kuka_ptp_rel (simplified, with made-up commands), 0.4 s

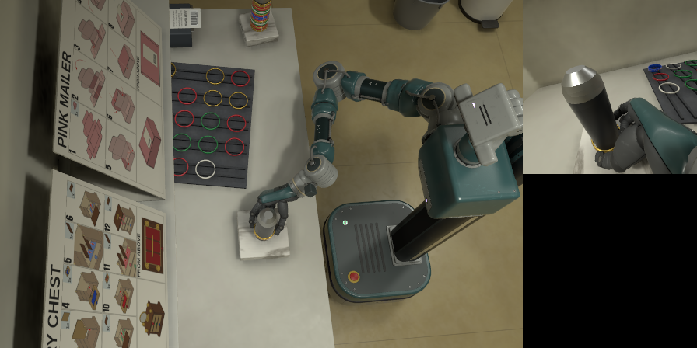R joints 51 37 -70 123 14 -66 121, 526 60 68, 26 71 -65, 94 -35 0, 36, tips 15 12 125, 15 82 126, 6 44 67, -10 42 59, -21 41 53. Torso joints 622. Base. Camera 687 458 1514, -11 -36 -93, -99 10 8

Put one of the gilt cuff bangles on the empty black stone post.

PTP_REL {A1 -1.15, A2 0.13, A3 -1.23, A4 -1.07, A5 -2.11, A6 1.71, A7 0.93}
GRIP(20.8)
